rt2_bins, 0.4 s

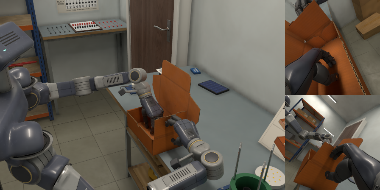R 563 -152 112, 2 81 -59, 1 59 81, 44, tips 15 17 124, 24 76 125, 6 76 125, -10 40 66, -21 39 60. L 560 28 17, 0 0 -100, -21 98 0, 25, tips 16 -27 124, 24 -67 125, 6 -66 125, -10 -40 66, -22 -39 59. Base. Camera 117 -898 727, 36 81 -47, 91 -40 0

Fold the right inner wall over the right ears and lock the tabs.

0 127 150 122 103 129 138 137 128 128 128 128 128 128 128 128 128 128 128 128 128 128 128 128 128 128 128 128 128 198 128 128 128 127 129 128 128 128 128 128 128 128 128 128 128 128 128 128
